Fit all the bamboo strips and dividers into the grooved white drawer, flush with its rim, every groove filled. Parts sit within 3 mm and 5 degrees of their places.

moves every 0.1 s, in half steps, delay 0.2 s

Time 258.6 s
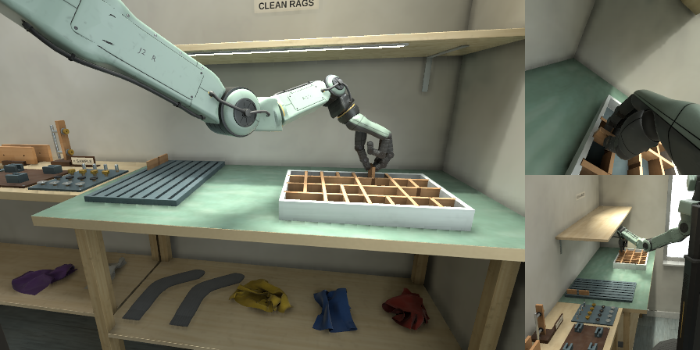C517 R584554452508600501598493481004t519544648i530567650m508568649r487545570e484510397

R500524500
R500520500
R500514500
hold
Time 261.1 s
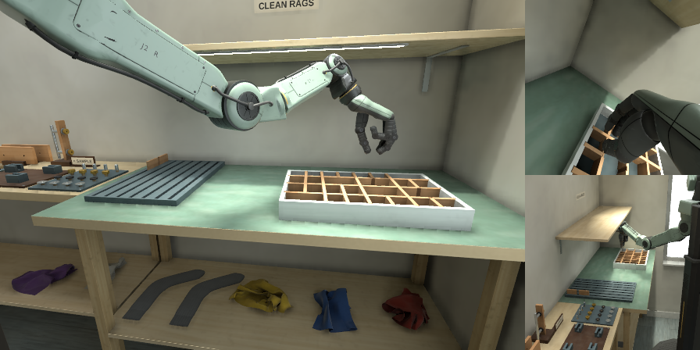C517 R584540452507600502598493480015t519539648i531573650m509573650r487548579e486506398

hold
R489500486500496500500
R475500471500492500500
R466500457500490502500
R458498448498488502500
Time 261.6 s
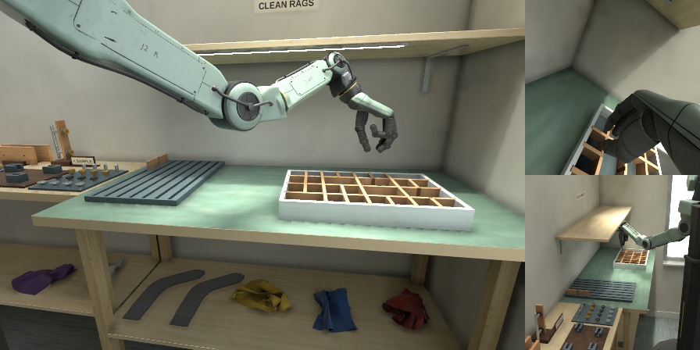C517 R583539451507600502598493482015t519539648i531573650m509573650r487548580e485508397

R452500442498486502500
R448500436500486504500
R445500432500484504500
R439500428498482504500
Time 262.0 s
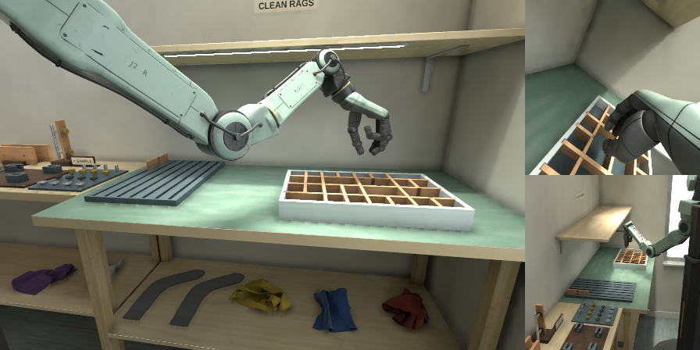C517 R573539440507600502599494491015t519539648i531573650m509573650r487548580e479522389

R435500421498482504500
R431500415498480504500
R425500409498478506500
R423500409498478506500
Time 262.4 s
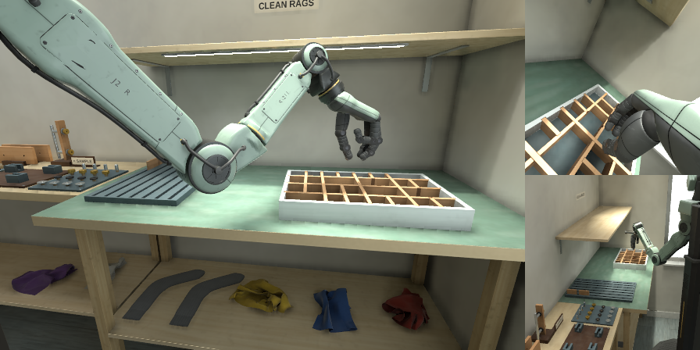C517 R560539424505600503600495504015t519539648i531573650m509573650r487548580e472535377

R425500409498478504500
R427500411496478504500
R431500417496480506500
R441500428498482506500
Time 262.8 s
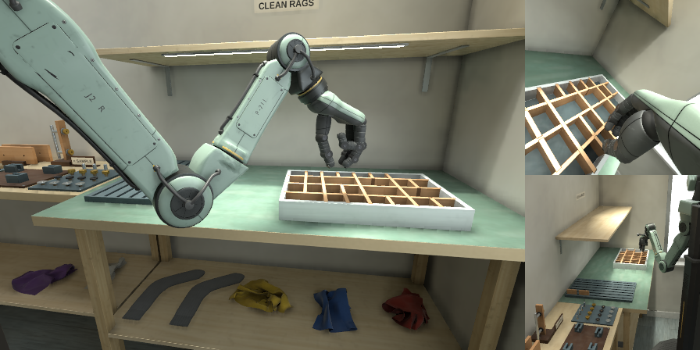C517 R543539404503600502598496521015t519539648i531573650m509573650r487548580e462546364

R450500440498486504500
R462500455498490504500
R473502467498492504500
R485502479498494502500
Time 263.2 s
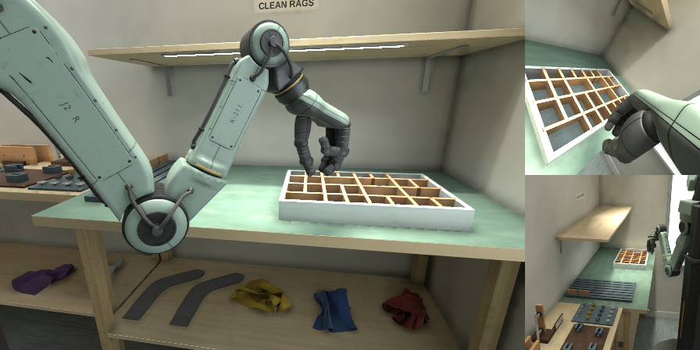C517 R529539388501600501594498534015t519539648i531573650m509573650r487548580e455551354

hold
hold
hold
R500500500
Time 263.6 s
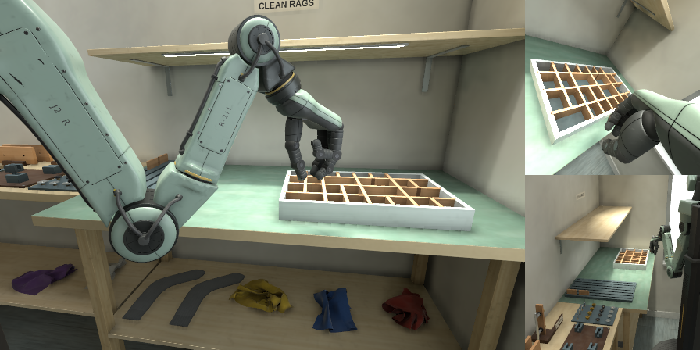C517 R525539383500600500593499538015t519539648i531573650m509573650r487548580e453552351

hold
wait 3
B500500504
B500500510
B500500518
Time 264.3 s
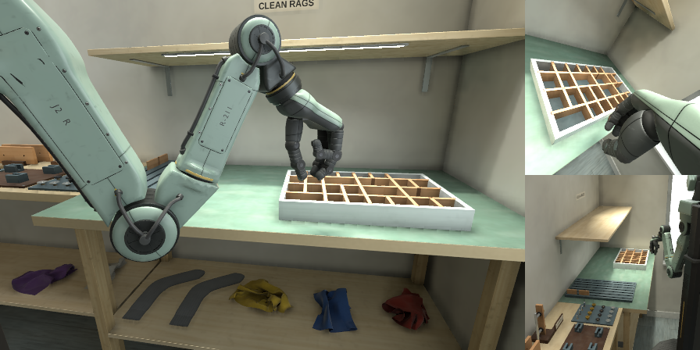C517 R525539383500600500593500538015t519539648i531573650m509573650r487548580e453552351

B500500525
B500500531
B500500537
B500500542
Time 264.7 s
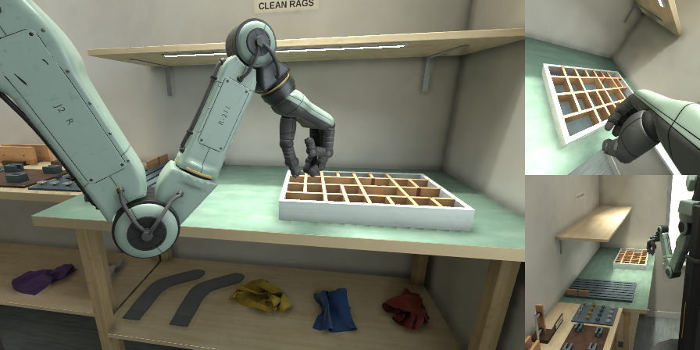C517 R522539391500600500590500543015t519539648i531573650m509573650r487548580e452552354

B500500547
R498500502 B500500552
B500500556
B500500560
